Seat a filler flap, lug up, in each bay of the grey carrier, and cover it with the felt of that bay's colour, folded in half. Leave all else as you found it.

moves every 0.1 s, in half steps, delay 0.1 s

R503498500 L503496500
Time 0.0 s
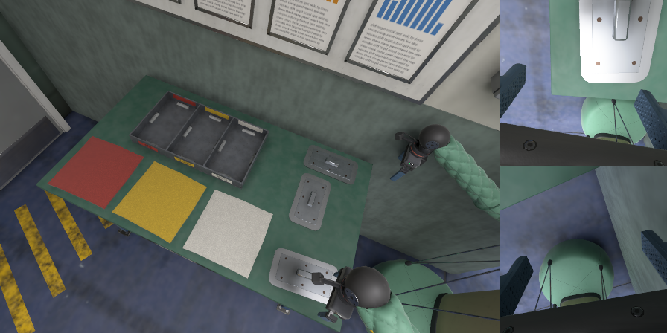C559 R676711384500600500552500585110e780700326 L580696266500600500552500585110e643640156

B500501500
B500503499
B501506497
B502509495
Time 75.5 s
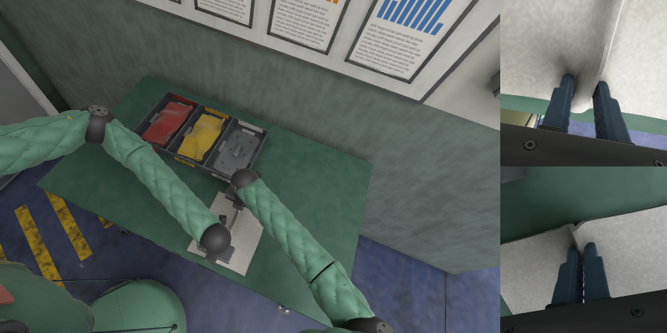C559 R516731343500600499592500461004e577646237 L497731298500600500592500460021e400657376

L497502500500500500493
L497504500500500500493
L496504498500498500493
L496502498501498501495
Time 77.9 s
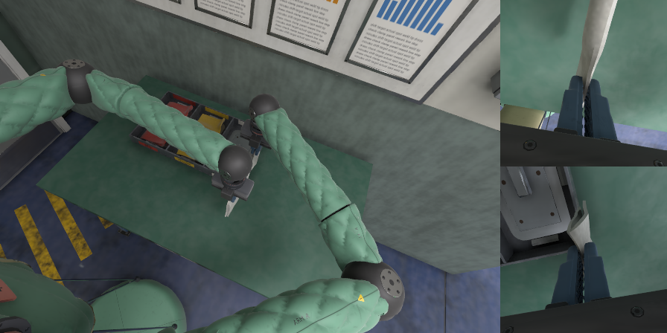C559 R527686381499600499592500461004e576633263 L508686336500600499592500460005e394630390

R529496611 L527496612e494490505
R526498608 L526498608e501492501
R528498606 L528498606e507490499
R525500603 L528500604e513492497
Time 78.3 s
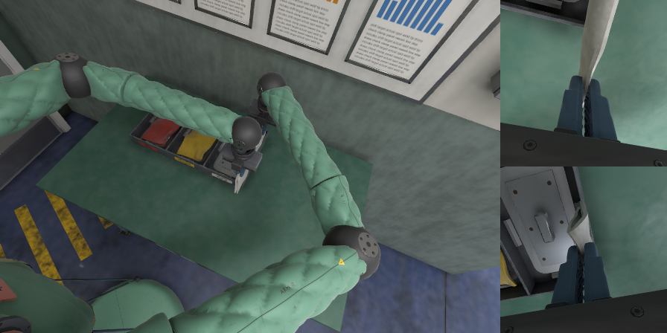C559 R532686401499600499592500461004e569632280 L513686356500600500592500461005e392627392

R520518589 L522516588
R514536570503498497500 L513536569
R502558541502498496500 L500556540
R489566518500500494500 L488564516499500496500
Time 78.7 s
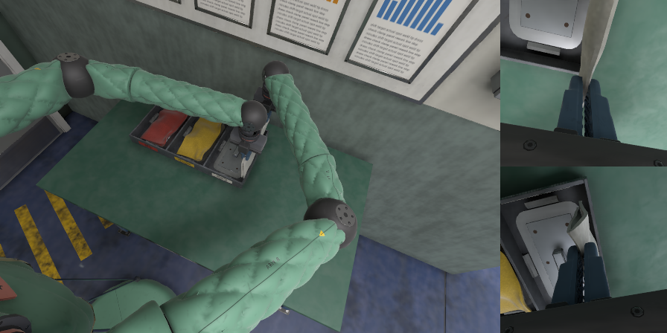C559 R537690420499600499592500461004e560633295 L518690375500600500592500461005e392627392

R473562508497500487500 L473560508497500487500
R462548512493500480500e451512557 L462550512493500480500e437550508
R452542516490500474500 L455542516489500475500e423550510
R455538516490500474500 L455540516489500475500
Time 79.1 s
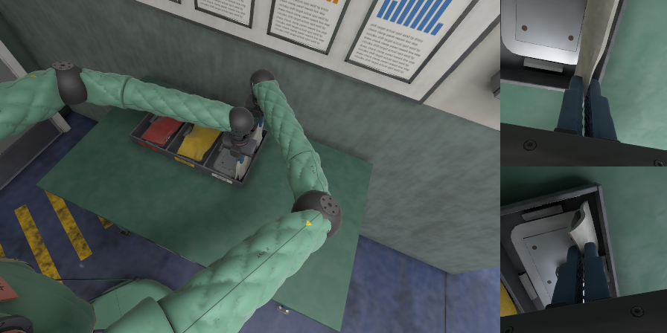C559 R531704425510599496592490461004e554637302 L513704379510599496592490461005e383635393

R457540514490500474500 L457540514489500475500
R459540515489500475500 L458540516490500474500
R458538516489500475500 L459540515490500474500
R455538516490500474500 L457540514489500475500
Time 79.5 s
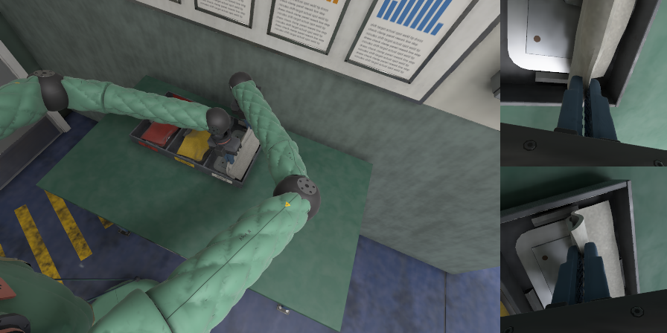C559 R523713428527596488588471463004e544638312 L504713383527596489588471462005e366645394

R454538517490500474500 L454540514489500475500
R455536516490500474500 L455538516489500475500e426548483
R459532515490500477500 L459534515490500477500e436542482
R467526511493500480500 L468526512493500480500
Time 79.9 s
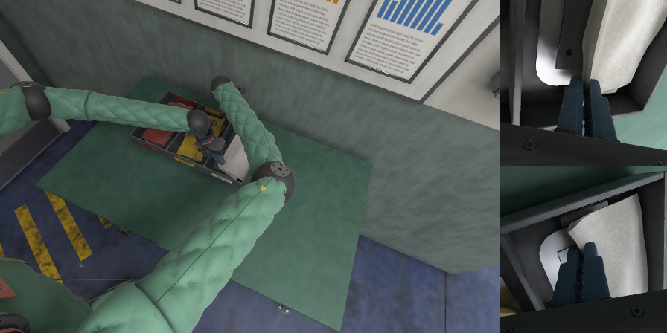C559 R514721432543588482581453465004e531641323 L495721387543589482581454465005e348655391

R481514506 L481514506495500488500
L493504501
hold
hold
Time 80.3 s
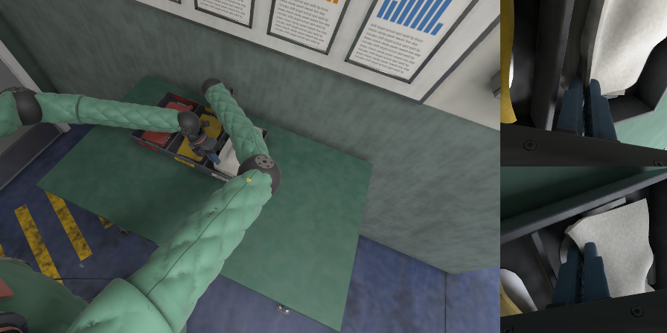C559 R511724433549585479578447467004e523642328 L492724388549585479578447467005e340660389

hold
hold
R500498497499500499500 L500498497
L500498494
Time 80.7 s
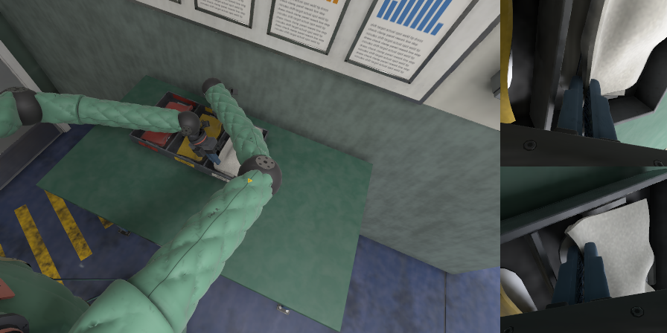C559 R511724433549585480578447467004e523642328 L492724388549585479578447467005e340660389

hold
hold
hold
R506494495500498500518 L506494495500500500518
R507486493 L509488495
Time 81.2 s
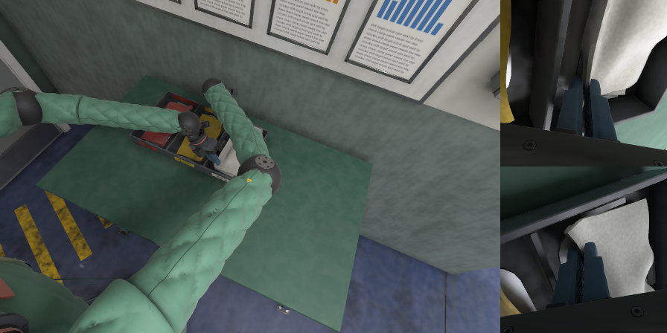C559 R511724433549585479578447467004e522642328 L492724388549585479578447467005e340660389

R494466500e485486516 L494468500
R477448507e476478524 L474448507
R464430508e476476524 L458430513
R460426500501502501500e483478520 L447426510
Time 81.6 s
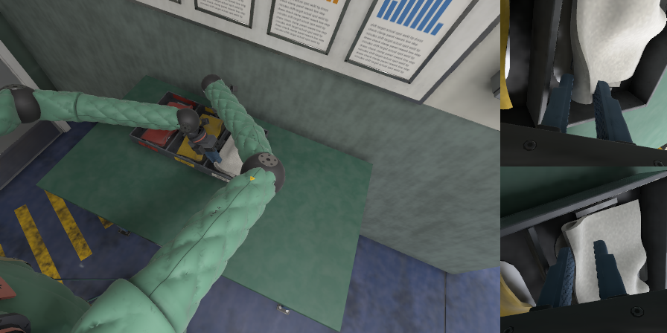C559 R510719434549585480578447468022e524639328 L491719389549585480578447467023e338657391

R473428481504502507500 L429430499504500507500
R487436461506500516500 L411436488506500516500
R501440441507500520500 L404440479507500520500e444446515
R500442431509500522500 L401440481509500522500e443444514
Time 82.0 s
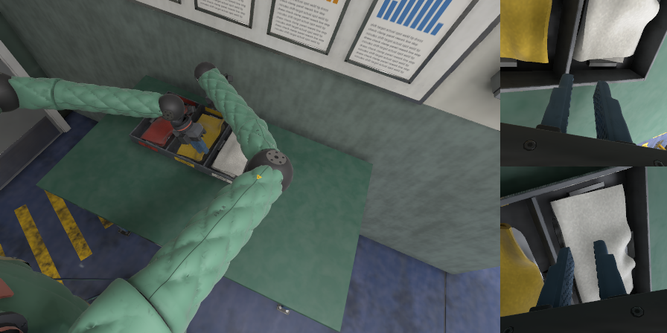C559 R504705431545588482581452466022e530634325 L476705389545588482581452466023e326649394

R496440420509500522500 L399440488509500522500e443444511
R491440412509500522540 L398440494509500522540e446444508
R487440407507502520540 L402440501509500522540
R483444405506502522540 L409442506507500523540
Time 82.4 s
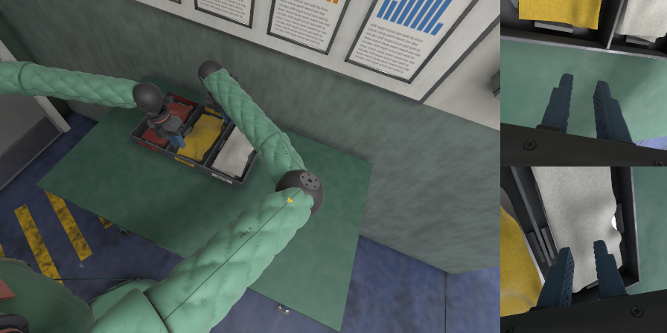C559 R503694418533594488586465464022e547633311 L458694387533593487586464464023e312636396

R477444402506500522540e552506432 L417444512506500522537
R475444402507500520537e551496434 L427444514507502520500
R469446399506500519500e552468441 L434444519507500520500
R463448399505500517500e547470442 L442444519506500519500
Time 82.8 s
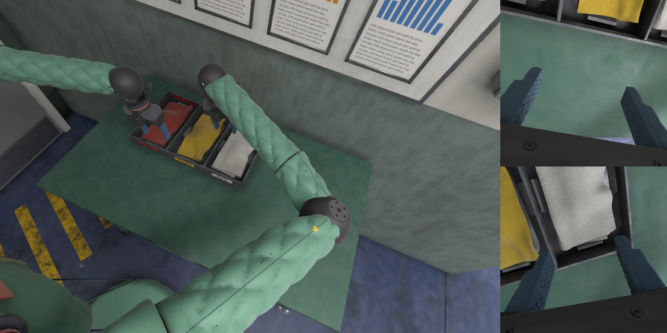C559 R498681397518598494591481462062e560633295 L438681389518598493590481462081e302625396

R458448401506500519500e537484446 L449446521506500519500
R456452405506500519500e529500448 L456450520507500517500
R463460423503500516500 L468460518506500516500
R472470442502502511500 L477470513505500512500
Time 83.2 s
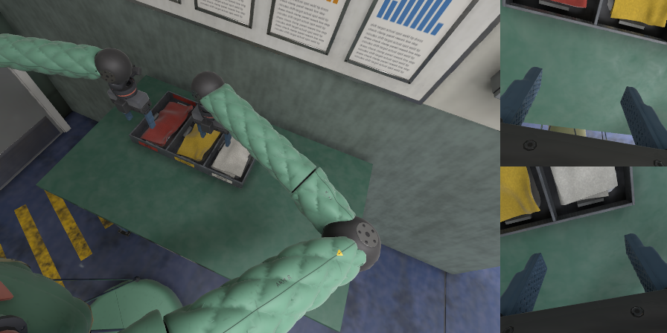C559 R490671377506600499592494462080e569628282 L427671393506600498592494461081e298616396

R482482468501502507500 L487484506
L494492502
hold
hold
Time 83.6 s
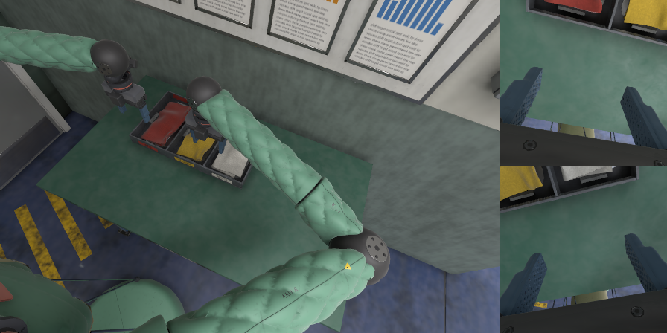C559 R487667369500600501592500461080e572628278 L424667395501600500592499461081e298613397

hold
hold
hold
hold
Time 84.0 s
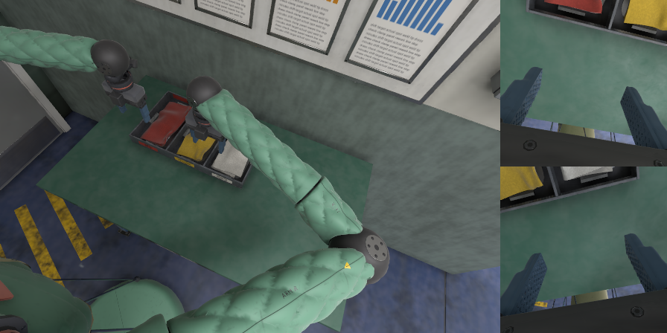C559 R486667369500600500592500461080e572628278 L424667396501600500592499461081e298613397

hold
hold
hold
hold
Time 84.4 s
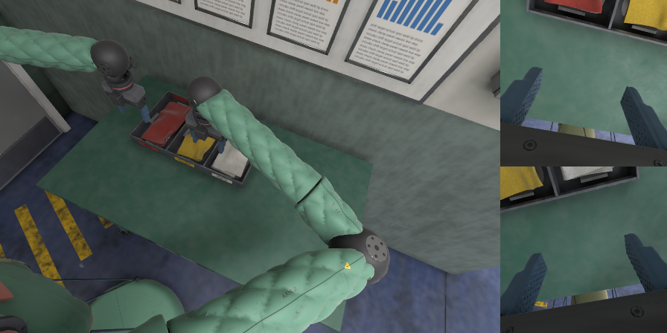C559 R486667369500600500592500461080e572628278 L424667396501600500592499461081e298613397

hold
hold
hold
hold
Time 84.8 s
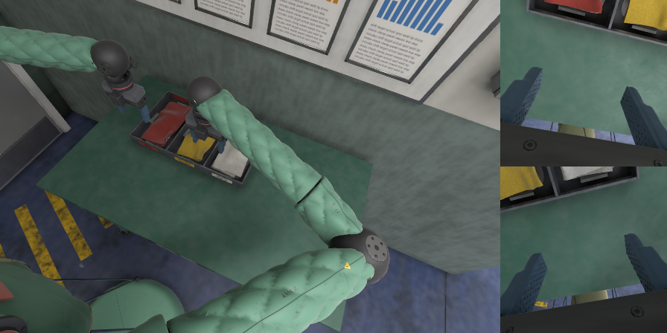C559 R486667369500600500592500461080e572628278 L424667396501600500592499461081e298613397

done
